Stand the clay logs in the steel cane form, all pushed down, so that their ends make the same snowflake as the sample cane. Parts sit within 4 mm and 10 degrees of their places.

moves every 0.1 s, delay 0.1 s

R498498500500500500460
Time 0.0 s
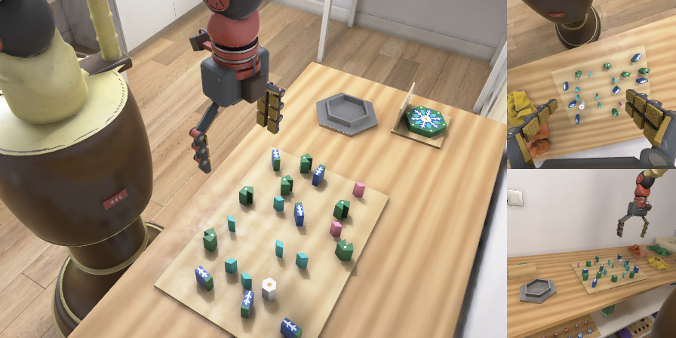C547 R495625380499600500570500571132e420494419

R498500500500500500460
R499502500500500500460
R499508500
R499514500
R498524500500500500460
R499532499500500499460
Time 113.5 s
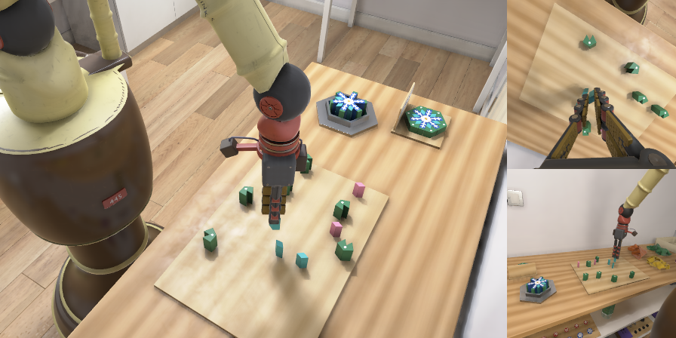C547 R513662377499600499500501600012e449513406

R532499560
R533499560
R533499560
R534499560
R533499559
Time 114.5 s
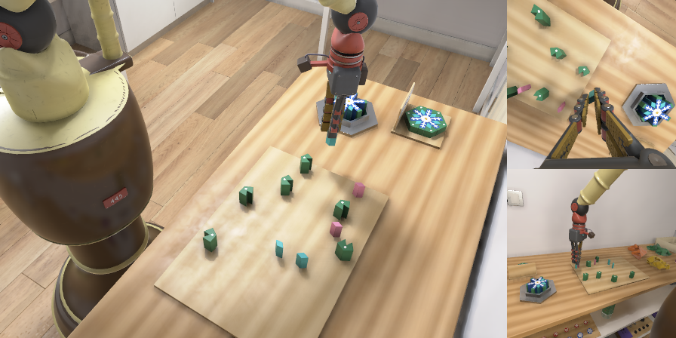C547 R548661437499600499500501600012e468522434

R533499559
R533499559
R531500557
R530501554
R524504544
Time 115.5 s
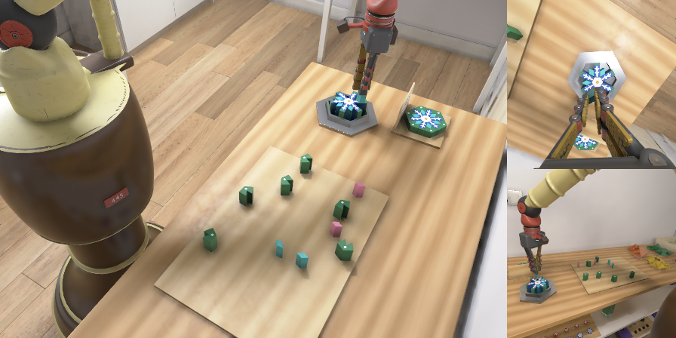C547 R572665478499600499500501600012e483542456

hold
R498501500
R498504501499499500500
R498505501
R498505500
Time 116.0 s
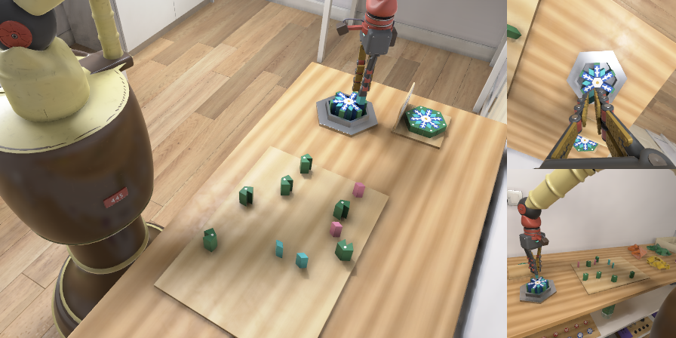C547 R572667479499600499499501600011e484543457

R498506500
R498507500
R498508500
R498509500
R497509500
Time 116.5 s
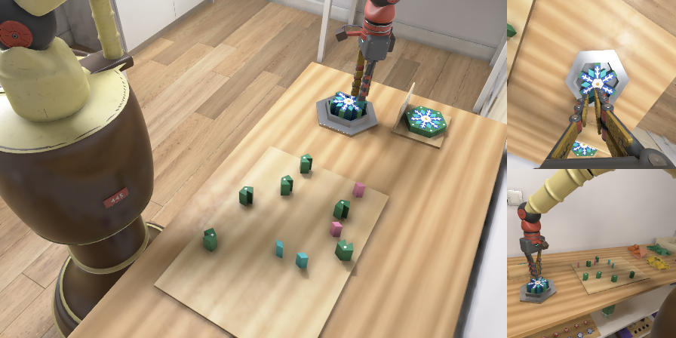C547 R572671479499600499499501600011e485545457

R497508501
R497507501
R498506500
hold
hold
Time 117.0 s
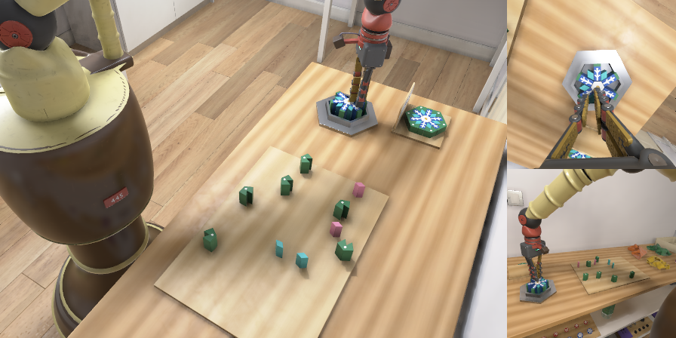C547 R571676479499600499499501600011e486548458

R498498500
hold
hold
R499498500500500500510
hold
hold
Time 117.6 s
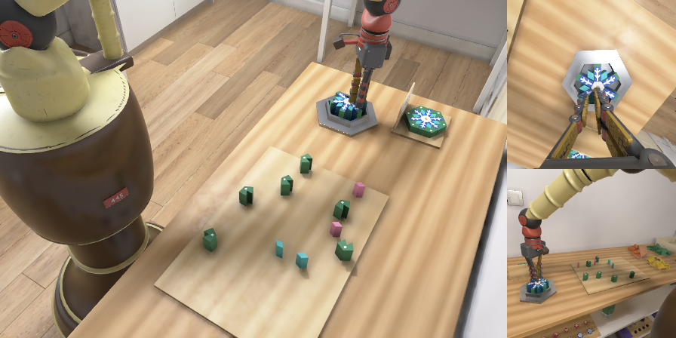C547 R571676479499600499499501600011e486548458

hold
hold
hold
R498498500
hold
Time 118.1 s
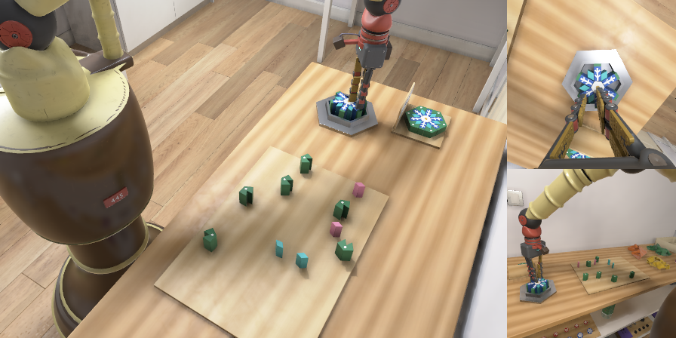C547 R571676479499600499499501600022e486548458

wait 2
R498492498
R496486495
R493480485
R488479472
R482483457500499500500
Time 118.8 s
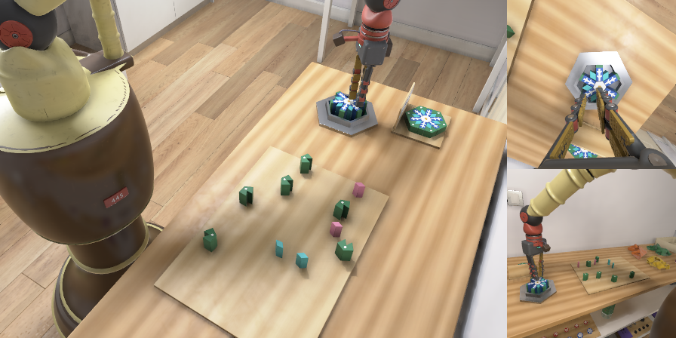C547 R570672477499600499499501600022e484544456

R478489446
R474496439500498500500
R475497436
R474498436
R474498436500499501500
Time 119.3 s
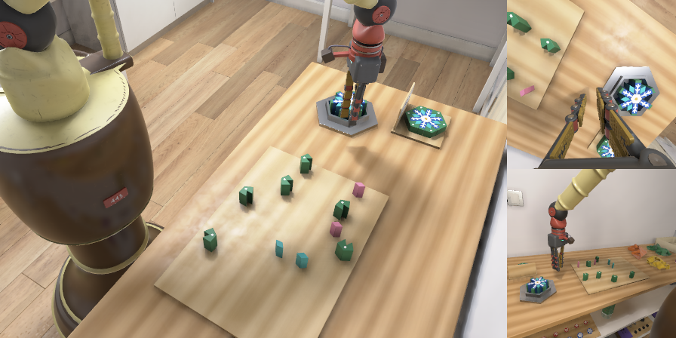C547 R560668450500600500497500600022e477532442

R473498436500498501500
R473499436
R474498436499499500500
R474498436499499500500
R474498435499498500500
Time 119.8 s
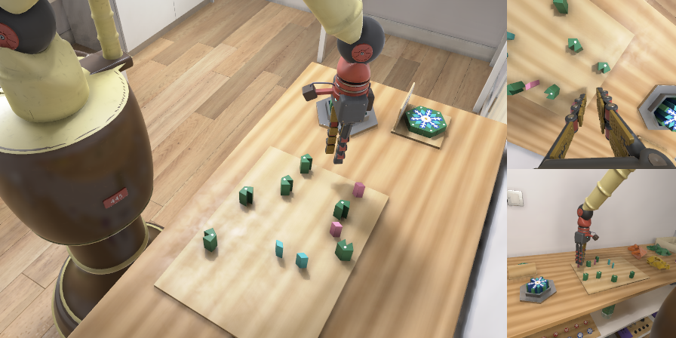C547 R548668421500600501495499600022e470526425

R473498435
R474498435499498500500
R474499436
R475501437
R476504441499499500500
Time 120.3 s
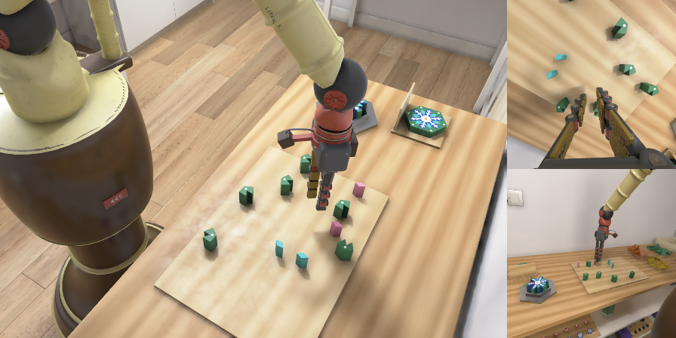C547 R534668386500600501492499600022e463523409

R480509451
R485512463499499500500
R491511478
R495507490
R498502498
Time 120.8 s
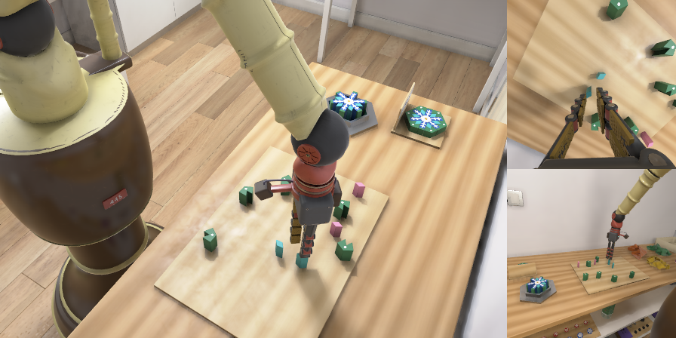C547 R525673363500600501490499600022e461527397

R498500500
hold
hold
hold
R499500500
R499501500
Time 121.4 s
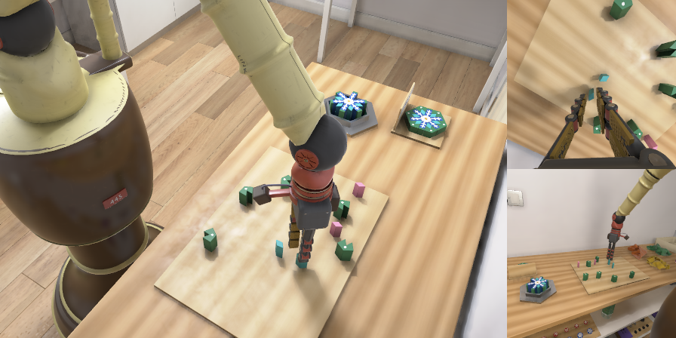C547 R525674363500600501490499600022e461527396

R498504500
R499506500
R498507500
R499505500
hold
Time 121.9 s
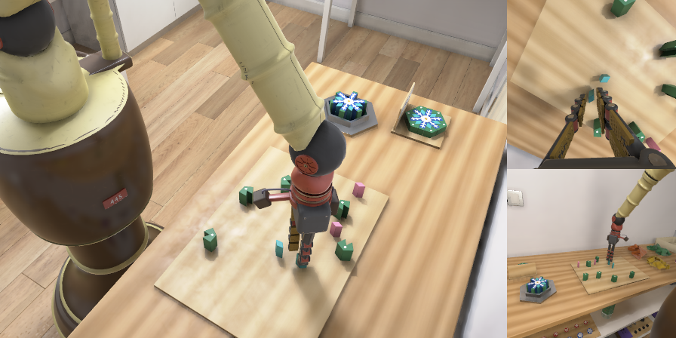C547 R525677363500600501490499600022e462529396

R499499500
hold
hold
R499498500500500500478
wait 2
R498498500
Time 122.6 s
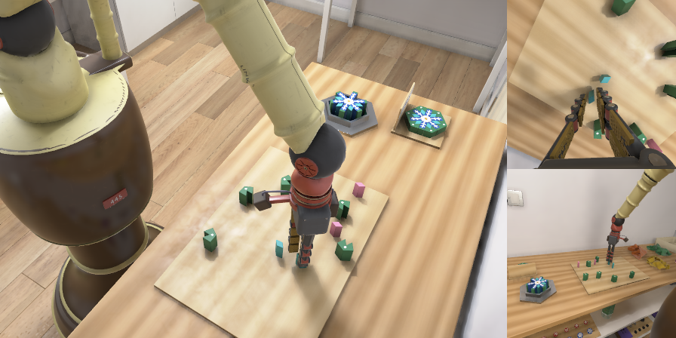C547 R525678363500600501490499600022e463530395

hold
hold
hold
hold
hold
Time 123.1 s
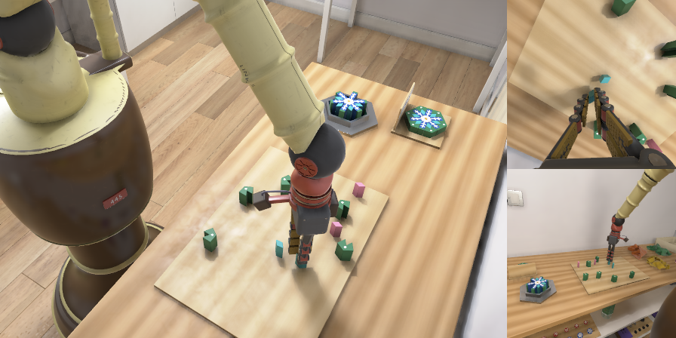C547 R525678363500600501490499600012e463529395

hold
R499493501
R500485503
R503475510500498500500
R505469519500496500500
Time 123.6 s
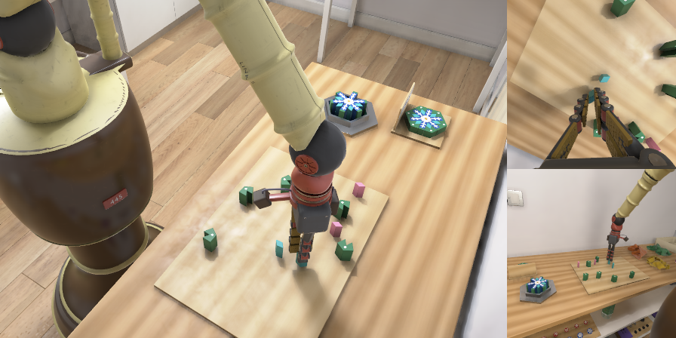C547 R525676363500600500490500600012e462528396

R511468533500493500500
R516471546500490501500
R520481557500487501500
R522490562500486500500
R523496563501486500500
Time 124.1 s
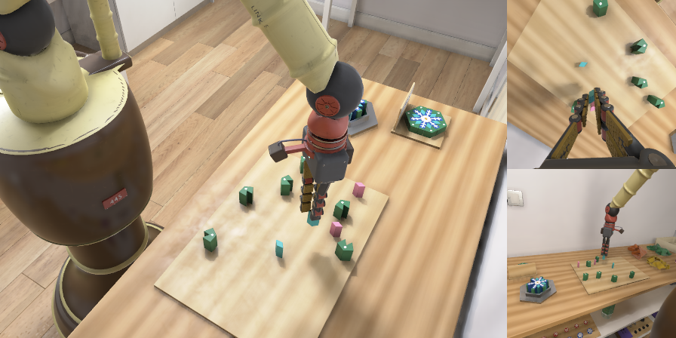C547 R532662381499600499477500597012e460520408

R523497563501486500500
R522498563501485500500
R523498563501485499500
R523498563501486499500
R523498564501486499500
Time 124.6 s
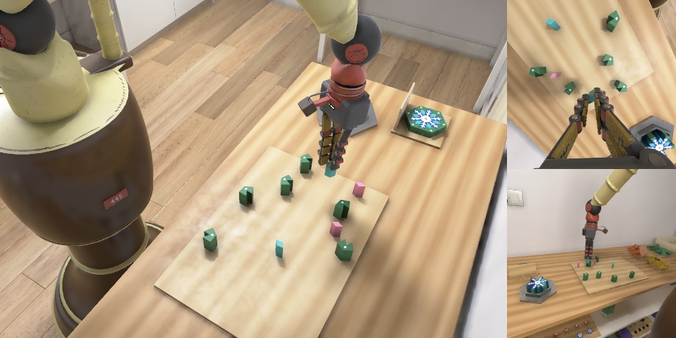C547 R543662409499600499455500589012e466522424

R522499564501486500500
R523499563501486500500
R522499563501486500500
R522498563501486499500
R522498563501486499500
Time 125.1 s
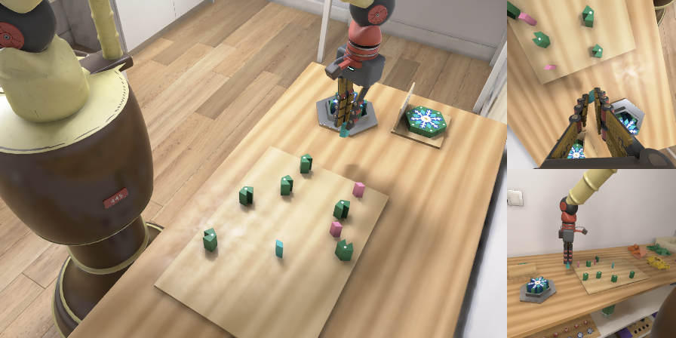C547 R557662444498600499433500574012e474528439

R523498563501486499500
R522500561501486499500
R520501557501487499500
R516503547501489499500
R512505535501492499500
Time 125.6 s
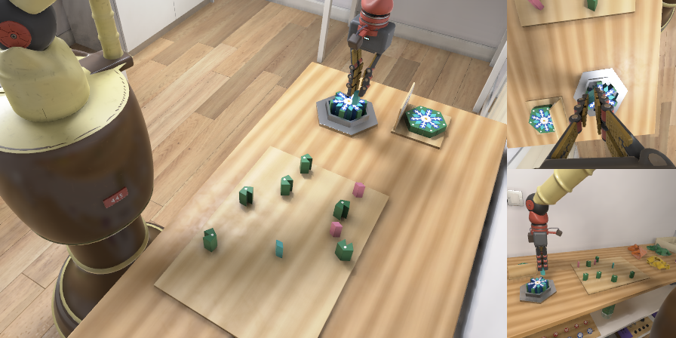C547 R569662475499600499417500556012e481538455

R506505520501495499500
R502504509
R500501502
hold
hold
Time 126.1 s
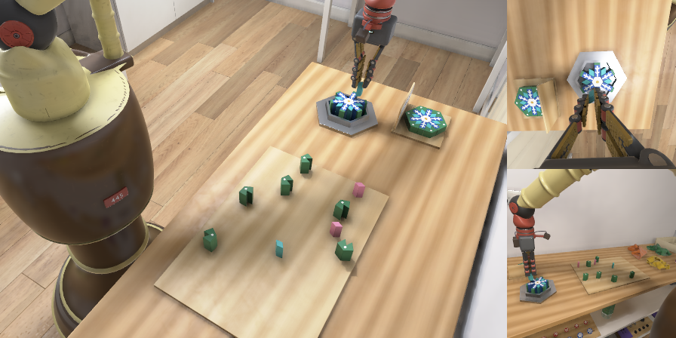C547 R573665486500600500413500549012e483544460

hold
R498501500
R498503499
R498505499
R498504500
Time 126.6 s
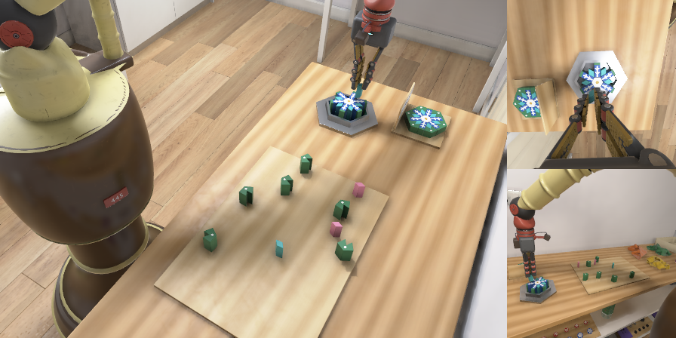C547 R572667486500600500413500549012e484544460

R498505500
R498507500
R497509499
R497509499
R497508500
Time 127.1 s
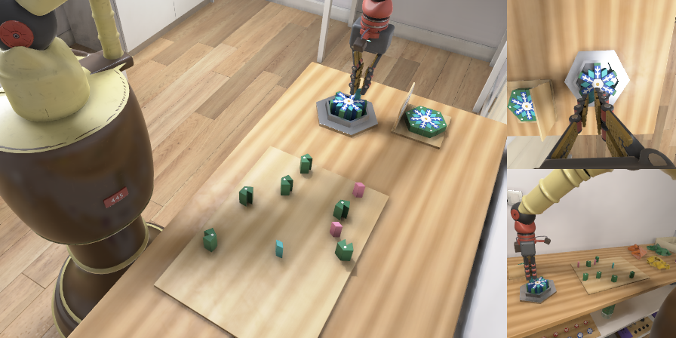C547 R572671485500600500413500549012e485547460

R498508500
R498507500
R497506500
R498502500
hold
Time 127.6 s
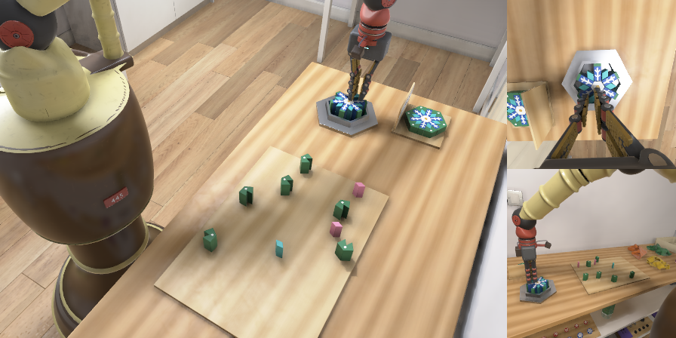C547 R572676485500600500413500549012e486549461

hold
hold
hold
R498498500500500500510
hold
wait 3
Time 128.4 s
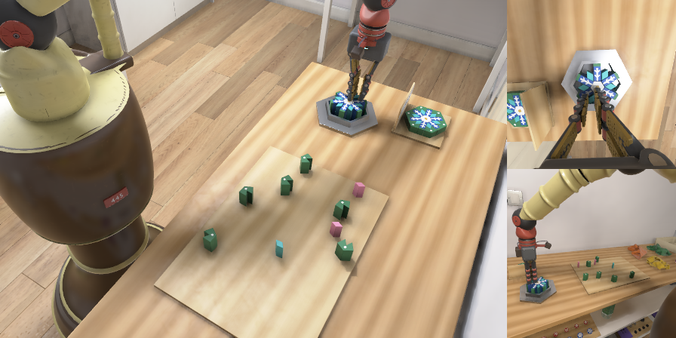C547 R572676486500600500413500549016e486549461

hold
hold
hold
R498492498
R496486494
R491479484501498499500
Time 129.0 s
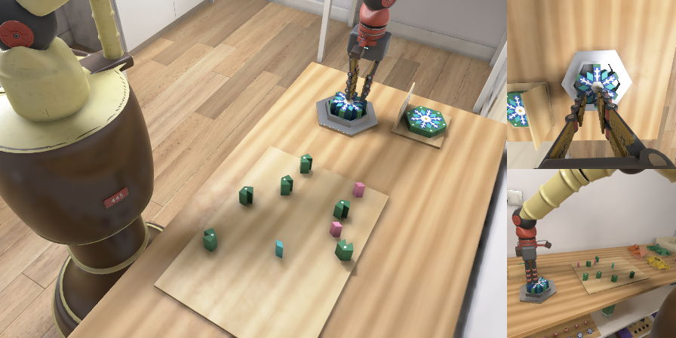C547 R571675485499600500413500549022e486549461

R484479472500496500500
R478483457500494500500
R473490446500492500500
R470496439500491500500
R469498437499491501500
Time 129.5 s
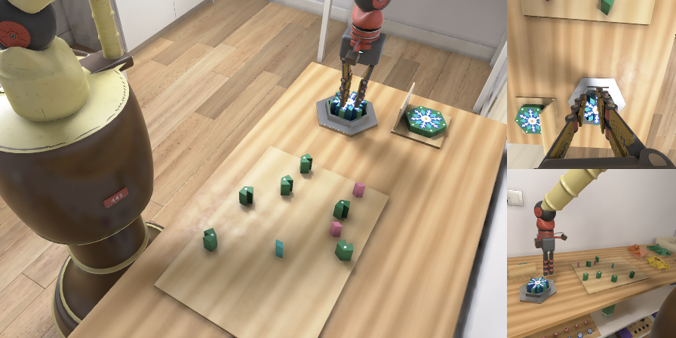C547 R564668469500600501409500542022e479536451

R468499437499491501500
R468498437499490500500
R468498437499490500500
R468498436499491501500
R468498436499491501500
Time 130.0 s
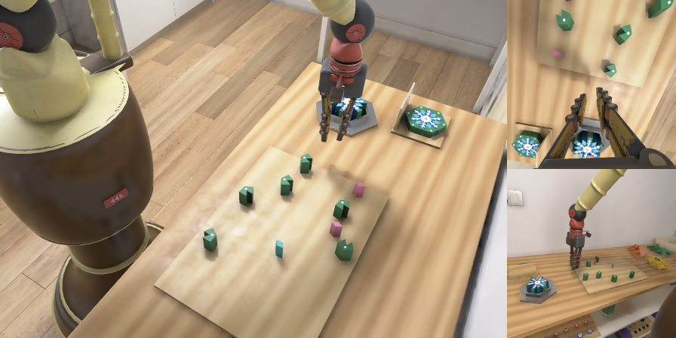C547 R546668435501600501403500525022e470526435

R468499436499491501500
R468498436499491500500
R468498436499491500500
R468498436498490500500
R469499436498491501500
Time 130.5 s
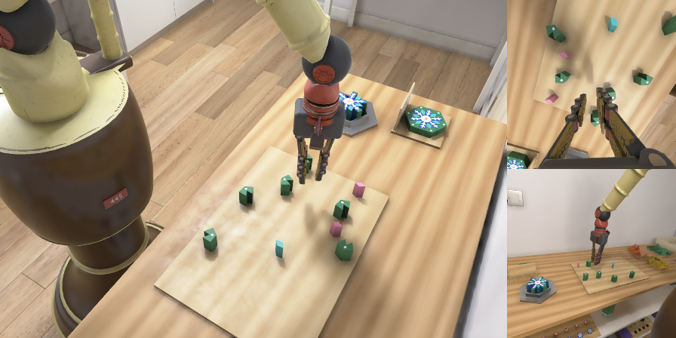C547 R531668403500600501400500509022e462520419

R469501438499491501500
R471504441499491501500
R475509451499493500500
R481512462499495500500
R488511477499497500500
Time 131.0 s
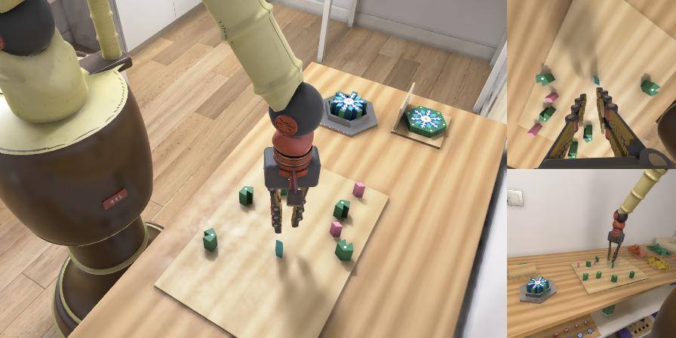C547 R517671375500600502400500495022e456520404

R494508489
Re510504495
hold
R499498499499499500500
hold
